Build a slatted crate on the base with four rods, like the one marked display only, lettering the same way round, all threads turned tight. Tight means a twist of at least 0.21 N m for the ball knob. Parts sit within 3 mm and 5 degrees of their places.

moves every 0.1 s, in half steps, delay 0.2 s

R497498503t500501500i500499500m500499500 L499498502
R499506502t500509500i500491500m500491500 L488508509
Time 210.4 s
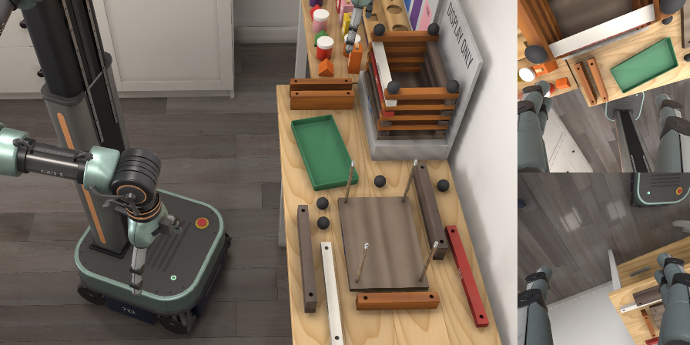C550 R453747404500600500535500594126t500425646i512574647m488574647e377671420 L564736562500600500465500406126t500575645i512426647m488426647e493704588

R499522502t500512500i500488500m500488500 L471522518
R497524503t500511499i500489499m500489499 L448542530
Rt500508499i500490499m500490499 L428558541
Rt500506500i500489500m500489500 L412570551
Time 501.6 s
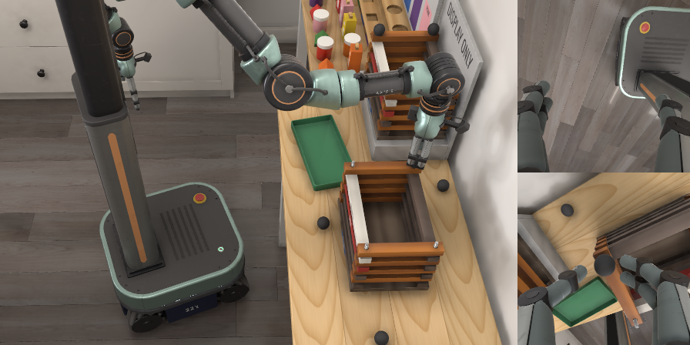C550 R594760483500600500478500403042t500470645i512528646m488529646e515703475 L400844622500600500536500407126t500575645i512426647m488426647e374711607

R497416501500406500500
R491426500500408500500
R472460492499410502500
R449500485499410502500
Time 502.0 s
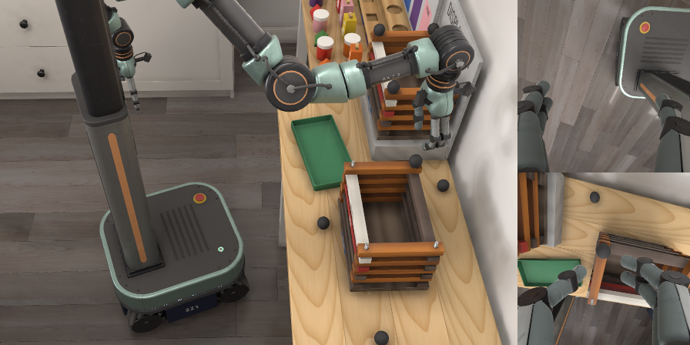C550 R594745483501600499536499407042t500470645i512528646m488529647e516700472 L400844622500600500536500407126t500575645i512426647m488426647e374711607

R432530478501410503500
R424542476502408501500
R421546475502404501500
R418548475500402500500
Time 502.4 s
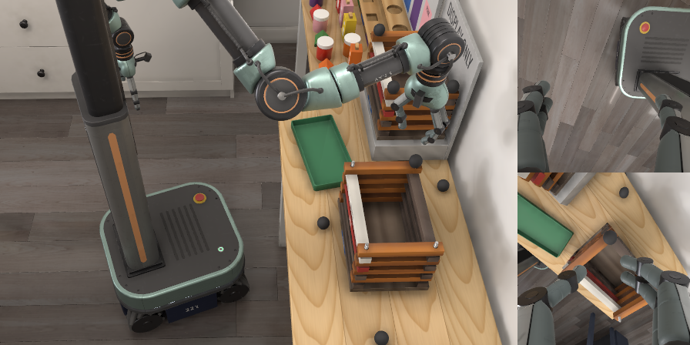C550 R586743480500600499585499447042t500470645i512528646m488529647e509700463 L400844622500600500536500407126t500575645i512426647m488426647e374711607

R420546476500402500500
R422546477500406500500
R422546477501404503500
R420548476501402503500
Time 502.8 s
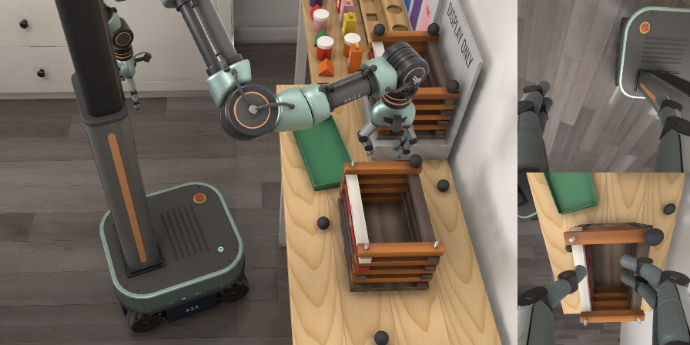C550 R569753475501600499599499512042t500470645i512528646m488529647e495696447 L399844622500600500536500407126t500575645i512426647m488426647e374711607

R420548476500402500500
R423548476500406500500
R431546480500418500500
R447548484501434503500
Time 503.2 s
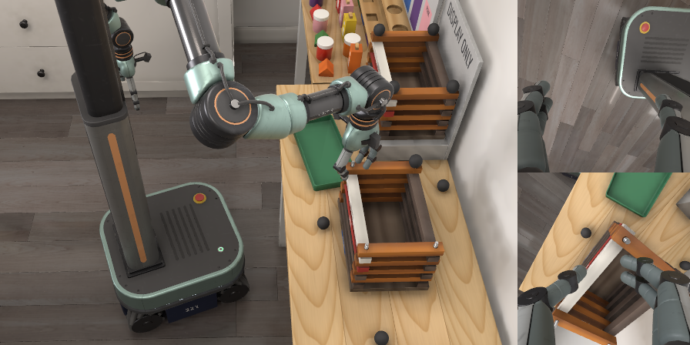C550 R554763470501600499569500572042t500470645i512528646m488529647e485683435 L399844622500600500536500407126t500575645i512426647m488426647e374711607

R471558492499462502500
R488576496500484500500
R497596501
R500604500
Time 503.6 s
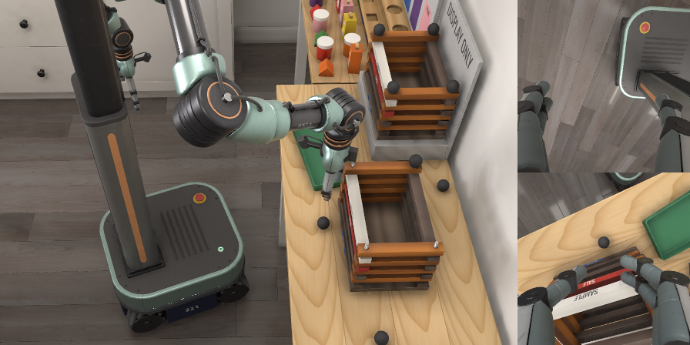C550 R543774466500600500529500596042t500470645i512528646m488529647e480681432 L399844622500600500536500407126t500575645i512426647m488426647e374711607

R498590504
R500560504
R499530502
hold
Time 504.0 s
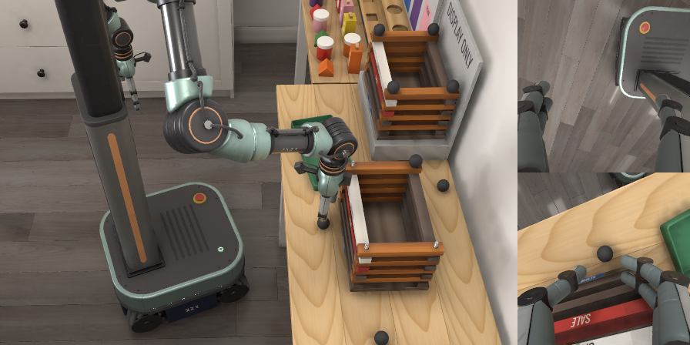C550 R542794466500600500527500596042t500470645i512528646m488529647e473703446 L399844622500600500536500407126t500575645i512426647m488426647e374711607

R500500500
hold
R502502501500498500500
R502518501
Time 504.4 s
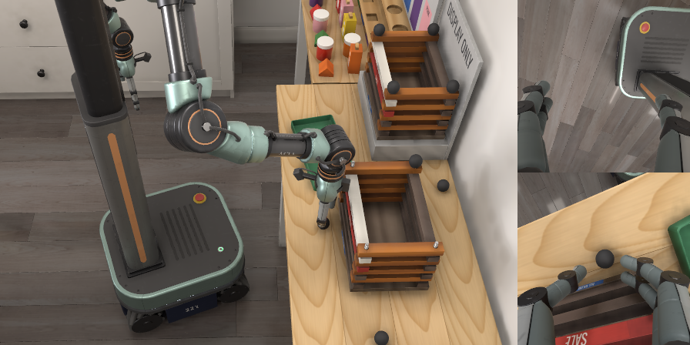C550 R542798466500600500527500596042t500470645i512528646m488529647e472706449 L399844622500600500536500407126t500575645i512426647m488426647e374711607

R500538500
R499544502
R499540502
R500522500
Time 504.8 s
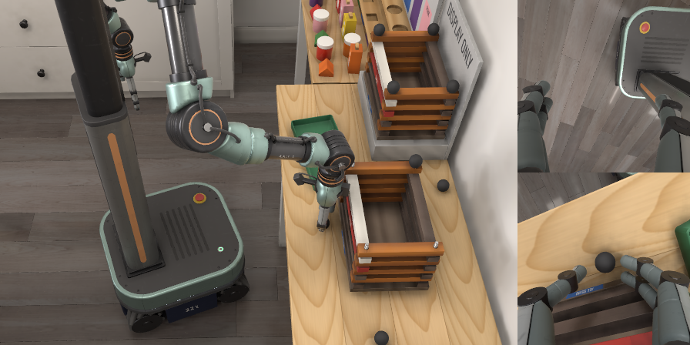C550 R542803466500600500526500596042t500470645i512528646m488529647e472708452 L399844622500600500536500407126t500575645i512426647m488426647e374711607

R499508502
hold
hold
Rt500504500i500497500m500496500
Rt500511500i500489500m500488500
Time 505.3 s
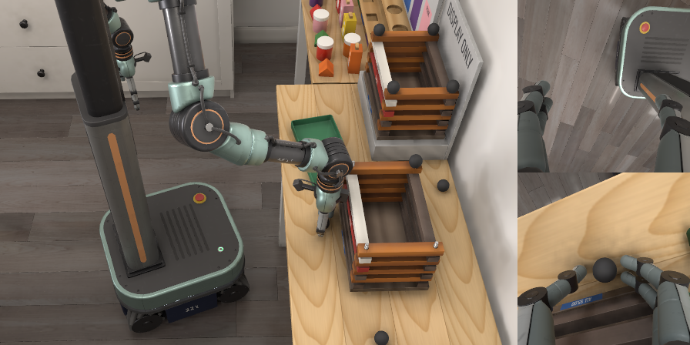C550 R542808466500600500526500596042t500470645i512528646m488529647e473711456 L399844622500600500536500407126t500575645i512426647m488426647e374711607

Rt500511500i500489500m500488500
Rt500503500i500498500m500497500
Rt500512496i500491498m500491497
Rt500522490i500483494m500483493
